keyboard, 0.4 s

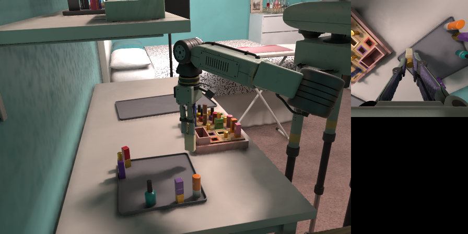R 30 399 841, -1 100 -1, -47 -1 -88, 14. Base. Camera 1344, -2 39 92, 100 4 0

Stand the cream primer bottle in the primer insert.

> d66 r14 w83 q21 x6
